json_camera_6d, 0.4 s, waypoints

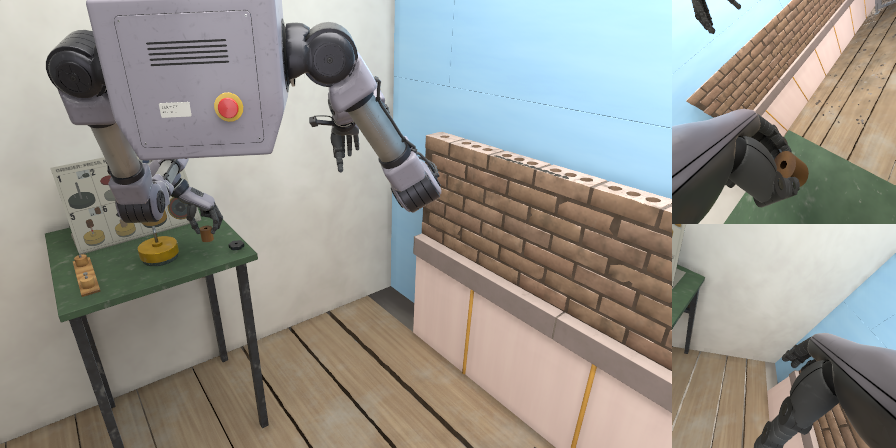R 12 -184 1396, 5 88 47, -2 -47 88, 96, tips 15 -12 123, 26 105 124, 5 106 125, -16 106 122, -40 102 103. L -407 17 1500, 4 90 44, -99 8 -8, 30, tips 15 -24 124, 22 -69 125, 5 -69 125, -11 -40 59, -27 -38 54. Base. Camera 1607, -4 -90 -44
{"right": {"position": [0.012, -0.184, 1.396], "rotation": [-0.999, 0.054, 0.004, -0.022, -0.473, 0.881], "gripper": 0.096, "thumb": [0.015, -0.012, 0.123], "index": [0.026, 0.105, 0.124], "middle": [0.005, 0.106, 0.125], "ring": [-0.016, 0.106, 0.122], "little": [-0.040, 0.102, 0.103]}, "left": {"position": [-0.407, 0.017, 1.500], "rotation": [0.104, 0.436, -0.894, -0.994, 0.079, -0.078], "gripper": 0.030, "thumb": [0.015, -0.024, 0.124], "index": [0.022, -0.069, 0.125], "middle": [0.005, -0.069, 0.125], "ring": [-0.011, -0.040, 0.059], "little": [-0.027, -0.038, 0.054]}, "base": [0.000, 0.000, 0.000]}

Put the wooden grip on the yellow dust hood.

{"right": {"position": [0.011, -0.184, 1.396], "rotation": [-0.999, 0.054, 0.004, -0.022, -0.474, 0.880], "gripper": 0.096, "thumb": [0.015, -0.012, 0.123], "index": [0.026, 0.105, 0.124], "middle": [0.005, 0.106, 0.125], "ring": [-0.016, 0.106, 0.122], "little": [-0.040, 0.102, 0.103]}, "left": {"position": [-0.497, -0.027, 1.482], "rotation": [0.200, 0.422, -0.884, -0.979, 0.118, -0.166], "gripper": 0.015, "thumb": [0.018, -0.050, 0.116], "index": [0.021, -0.056, 0.121], "middle": [0.005, -0.056, 0.121], "ring": [-0.011, -0.041, 0.056], "little": [-0.027, -0.039, 0.052]}, "base": [0.000, 0.000, 0.000]}
